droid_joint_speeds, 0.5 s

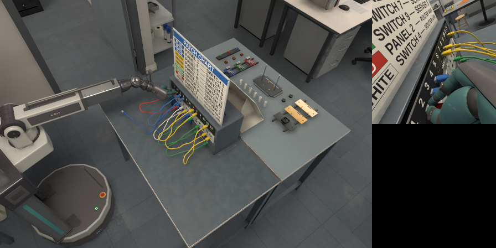R joints 21 88 182 -53 -40 140, 815 -390 218, 88 -22 -43, -29 -95 -12, 0, tips 13 46 120, 16 61 122, 6 34 73, -8 29 70, -17 31 61. Torso joints 704. Base. Camera 28 -1194 1400, 44 40 -80, 67 -74 0

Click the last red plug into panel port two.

[0.03, -0.06, -0.038, -0.23, 0.15, 0.00, 0.95, 0.000, -0.019, 0.004, -0.006, 0.019, 0.004, 0.000, 0.001, 0.007, 0.001, 0.002, 0.004, -0.002, 0.005, 0.012, 0.000, 0.000, 0.000, 0.000]
